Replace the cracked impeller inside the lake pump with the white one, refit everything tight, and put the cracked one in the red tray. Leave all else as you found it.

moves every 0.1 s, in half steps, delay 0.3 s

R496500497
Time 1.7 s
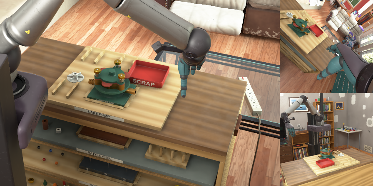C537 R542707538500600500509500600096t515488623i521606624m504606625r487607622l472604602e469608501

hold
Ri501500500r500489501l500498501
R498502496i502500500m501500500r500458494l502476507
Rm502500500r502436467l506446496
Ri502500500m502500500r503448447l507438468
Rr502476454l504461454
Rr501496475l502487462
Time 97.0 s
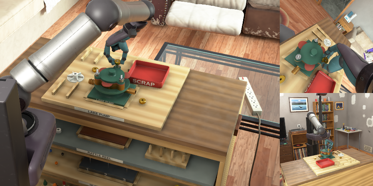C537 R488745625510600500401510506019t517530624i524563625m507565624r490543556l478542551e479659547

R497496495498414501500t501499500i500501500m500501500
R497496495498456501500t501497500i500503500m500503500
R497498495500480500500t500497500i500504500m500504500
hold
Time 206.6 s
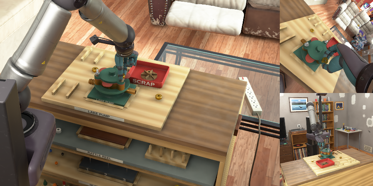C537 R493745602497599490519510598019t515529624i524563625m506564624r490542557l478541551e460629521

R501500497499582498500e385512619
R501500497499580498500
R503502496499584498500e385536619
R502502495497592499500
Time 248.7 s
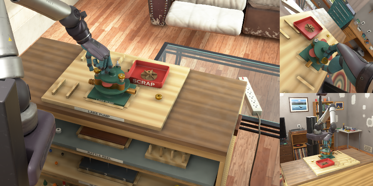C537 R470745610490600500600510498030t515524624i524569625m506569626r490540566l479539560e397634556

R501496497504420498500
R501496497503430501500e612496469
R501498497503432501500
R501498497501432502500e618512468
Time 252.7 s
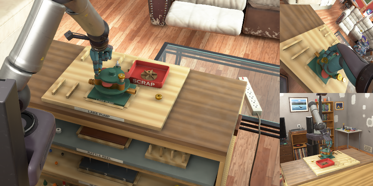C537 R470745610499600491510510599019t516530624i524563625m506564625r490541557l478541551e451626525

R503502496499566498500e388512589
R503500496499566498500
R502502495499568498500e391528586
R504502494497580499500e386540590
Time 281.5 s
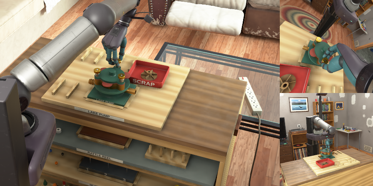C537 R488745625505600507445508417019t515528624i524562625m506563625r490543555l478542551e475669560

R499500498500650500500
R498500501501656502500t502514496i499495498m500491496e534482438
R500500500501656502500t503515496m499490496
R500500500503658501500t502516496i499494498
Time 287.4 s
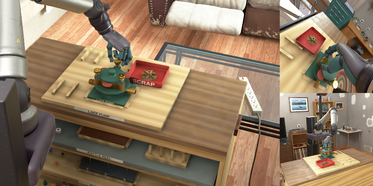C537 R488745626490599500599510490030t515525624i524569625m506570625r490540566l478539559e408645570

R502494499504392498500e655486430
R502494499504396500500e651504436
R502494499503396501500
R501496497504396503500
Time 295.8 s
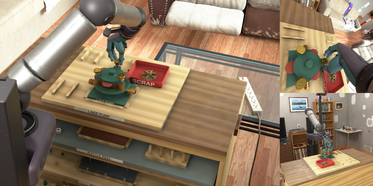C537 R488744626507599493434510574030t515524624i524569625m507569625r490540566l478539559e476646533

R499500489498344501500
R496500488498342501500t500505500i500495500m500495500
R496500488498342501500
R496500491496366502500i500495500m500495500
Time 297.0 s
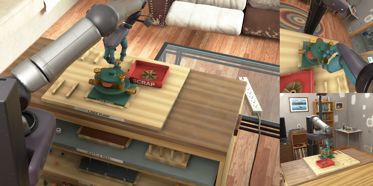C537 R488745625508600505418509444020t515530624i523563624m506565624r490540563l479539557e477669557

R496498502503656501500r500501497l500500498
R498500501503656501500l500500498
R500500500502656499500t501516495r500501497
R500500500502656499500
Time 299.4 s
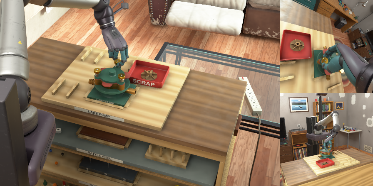C537 R489745626496599510554510416019t515530624i523563625m507565625r489542556l478542551e409658580

R494502492496614504500t500504499i500498499m500498499
R494500492497572504500t500499500i500501500m500501500
R495500494499534503500t500497500i500504500m500503500
Rt500497499i500505500m500505500
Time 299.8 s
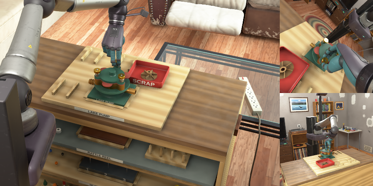C537 R489745626504599510472510405019t515529624i524563625m506565625r489542556l478542551e426669586

R497500495500504500500t500498500m500504500
hold
hold
Ri500501500r500498503l500499501
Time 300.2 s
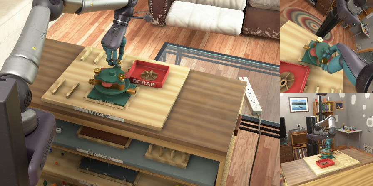C537 R488745625504600508451509413027t515525624i524567625m507568625r489542556l478542551e432671585

R500502496500474500500r500498506l501498505
R500502496502426499500r500499505l500499504
R500502496502382499500i500501501r500500503l500499503
R498500496502356499500r500500502l501498503
R501498497499346498500l501498503
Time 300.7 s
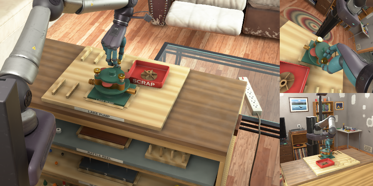C537 R488745625504600508453508412029t514525624i524568625m507570625r490541558l478541552e432671585

R501498497499342498500r500500502
R504498498499340498500r500500502
R501498497499340498500r500500502l501501501
R502498499499342498500r500500502
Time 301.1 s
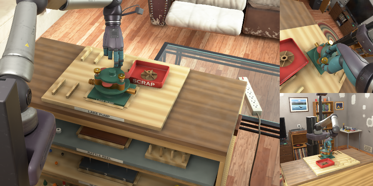C537 R488745625497599510522510403030t514525624i524569626m507570625r490540562l479538557e418665584

R499500498501342497500r500500502l500501501
R500500500501346497500l500500501
R499500498502350499500l500500501
R499500498502360499500
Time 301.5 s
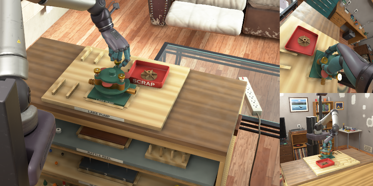C537 R488745625491599504589510456030t514525624i524569626m507570625r490540565l479539558e407651575

R499498498504374498500
R500496500504386498500e650476430
R502494499504394498500e649494435
R502496499504396500500e649512440
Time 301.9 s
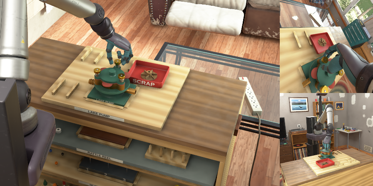C537 R488746625490599495592511538030t514525624i524569626m507570625r490540566l479539559e419636561

R501496497504396500500
R501496497504392503500
R501494497504376503500
R501494497504360503500
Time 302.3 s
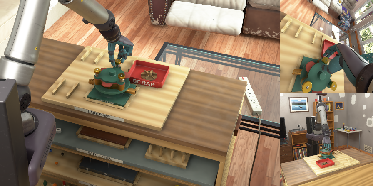C537 R488745626496599491553510584030t514525624i524569626m507570625r490540566l479539560e442631546

R502494495504350503500
R502496495504344503500
R501498493502344504500
R501500493502342504500t501500500
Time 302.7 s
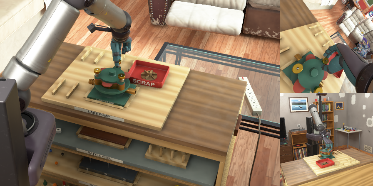C537 R487745626502599489489511599030t514525624i524569626m507570625r490540566l479539560e466638534

R500500491501342502500
R499500489499342503500
R497500490499342503500
R497502490498344501500t500504500i500493500m500495500
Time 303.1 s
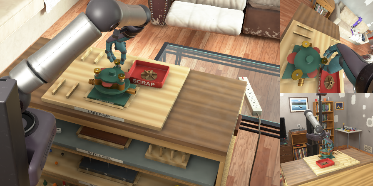C537 R488745626509600495417510554030t515525624i524569626m507570625r490540566l479539560e481654536

R497500490498344501500
R496500491498354501500t500504500m500495500
R496498491496396500500t500501500i500497499m500499500
R496498493496454500500t500506498i499494498m500497498r500500499l500500499
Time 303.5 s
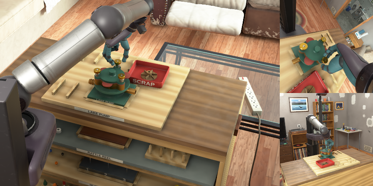C537 R489745626509600504405510469029t515525624i524568626m507569625r490540566l479539560e481667551

R499500494497532499500t501513497i499492498m499495498r500500497l501500497
R498500496500594500500t501518495i499491497m499493497
R498500496502634499500t501517495r500500497
R497500499502650499500t502517495i498491497m500493498r500500497l501501497
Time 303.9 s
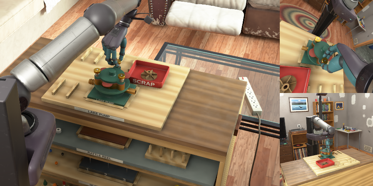C537 R488745625505600508441509420023t516527625i524564626m507565626r490540566l479539560e475669560

R497498499501656502500
R498498501501658502500r500500497
R498500501501658502500t503516495r500501497l500500498
R498500501503658501500
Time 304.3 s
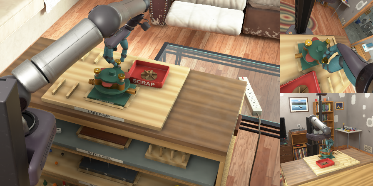C537 R488745625509600503407510465019t514529624i524562625m506564625r490540562l479539556e480667552

R500500500503658501500
R500500500502656499500r500501498l500501498
R501500497502656499500
R501502497502652499500
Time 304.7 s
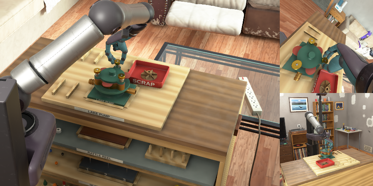C537 R488745626508600494414510550019t515529624i524563625m506564625r490541559l479540553e481655538

R502502495502638499500t502517495r500501498l500501499
R502502495502622499500
R502502495502610499500
R502502495499604498500e354496610
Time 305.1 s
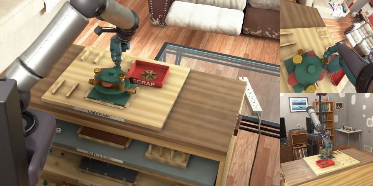C537 R488745626501599490484510598019t515529624i524562625m506564625r490542557l479541551e468639533

R501502493499602498500e355514612
R501502493499604498500
R501502493499612498500e343556625
R501502493496620497500
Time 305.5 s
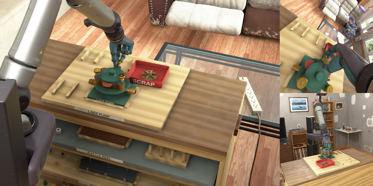C537 R488745626495600492548509587019t515529624i524562625m506564625r490542556l478541551e445631544

R501502493496632497500
R499500494495642498500
R499500494496650497500
R498500492495654498500e481634605
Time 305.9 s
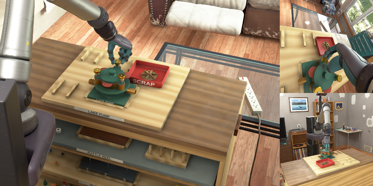C537 R488745626490599498590510543019t516529624i524563625m506563625r490542556l478541551e421634559

R496502493496656497500e527630594
R496502493497656499500e566626583
R496502493498656501500
R496502493496654502500
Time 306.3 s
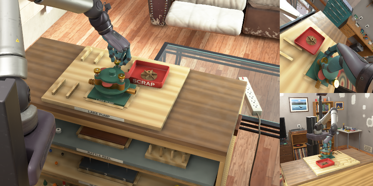C537 R488745626491599505593510464019t516529624i524563625m506563625r490542556l478541551e406650574

R496502493497654504500
R495502494497652504500t501515496i499491498m500494498
R495500494499626503500t500507498i499496499m500497499
R496500493499586503500t500499500i500501500m500501500
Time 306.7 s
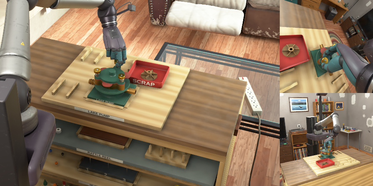C537 R488745626498600510531510405019t515529624i524563625m506564625r490542556l478541551e415664584

R496500493499544503500t501497500i500503500m500503500
Rt501496500i500505500m500505500
hold
Rm500502500
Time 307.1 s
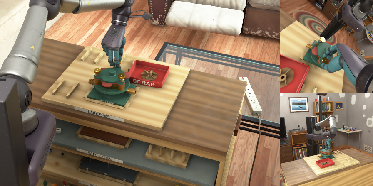C537 R488745625504600508459509409021t515528624i524563626m506564625r490542556l478541551e431671586

Ri500502500r500499502l500499501
Rr500499504l500499503
R498502496502488499500m500501500r500497505l501498506
R500502496502446499500t499500500r500499506
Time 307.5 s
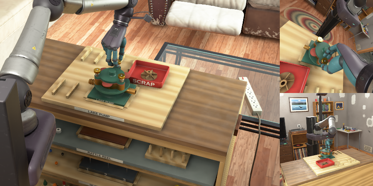C537 R488745625504600507452508413029t516524624i524568626m506569625r490542556l478541551e433672585

R500502496502402499500l500499503
R500500496500370500500r500501503l500500502
R499498498500356500500r500500502l500500502
R501498497499352498500r500500502e409472492
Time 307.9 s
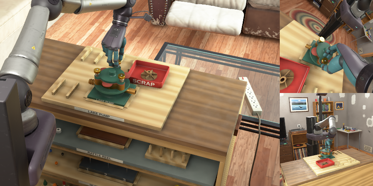C537 R488745625503600509465509407030t515524624i524569626m506569625r490540562l479539556e431671585

R501498497499350498500r500500502l500500502
R501500497499350498500
R502500499499350498500
R502500499501350497500
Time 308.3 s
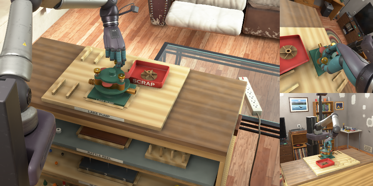C537 R488745625495600509542510410030t515524624i524569626m506570625r490540565l478539558e416664584

R502500499501350497500l501500500
R499500498502350499500
R499500498502356499500
R499498498502368499500
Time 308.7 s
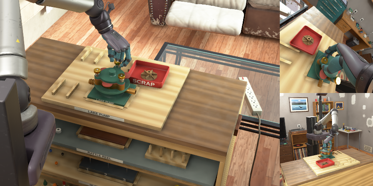C537 R488745626490600502595510471030t515524624i524569626m506570625r490541566l478539559e406651575

R499498498504380498500
R499496498504388498500
R502496499504392500500e659496430
R502494499504394500500e655514434
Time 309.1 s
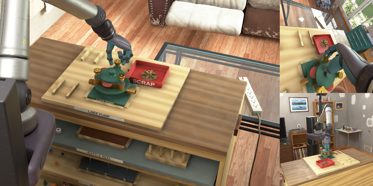C537 R488746625491599494587511548030t515524624i524569626m506570625r490541566l479539559e419636561

R502494499503390501500
R501496497504386503500
R501494497504378503500
R503494496504368504500
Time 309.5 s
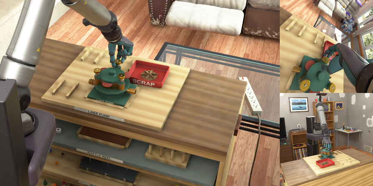C537 R488746625497599490544510589030t515524624i524569626m506570625r490541566l479539559e443631546

R503494496504360503500
R502496495504356503500
R501498493502354504500
R500500491502352504500
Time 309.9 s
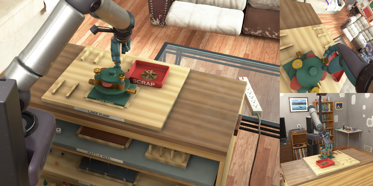C537 R488746626503599490476511597030t515524624i524569626m506570625r490541566l479539559e467638534

R498500492499352503500t500504500i499494500m500495500
R498500492499352503500
R498500492499366503500t500504500
R498500492499408503500t500504500i500499499m500496500
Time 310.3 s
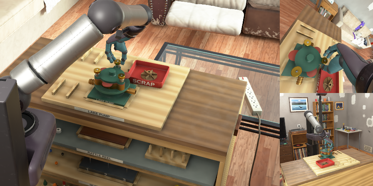C537 R488745626509600496413510548030t515524624i524569626m506570625r490541566l479539559e481654536

R498500492498466501500i500496499m500499500
R497500495500542500500t501509498i499493498m500496499r500500498l500500498
R498500496499602498500t501510497i499492498m500496498r500500497
R499500498500640500500t502512496m500495498l501500497
